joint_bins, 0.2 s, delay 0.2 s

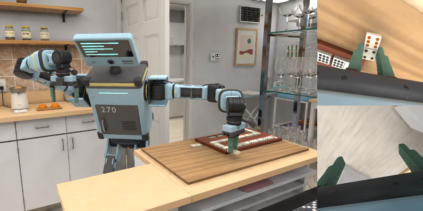R joints 148 42 -92 114 -60 98 -107, 397 -173 263, 0 0 -100, 0 100 0, 110. L joints 113 85 -89 79 90 -88 -136, 420 644 52, 0 0 -100, 76 -65 0, 26. Torso joints 418. Base. Camera 1584 474 470, -97 -14 -18, -15 99 -1

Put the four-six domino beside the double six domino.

130 128 129 127 129 129 128 255 132 157 128 160 130 124 176 34 126 128 128 128
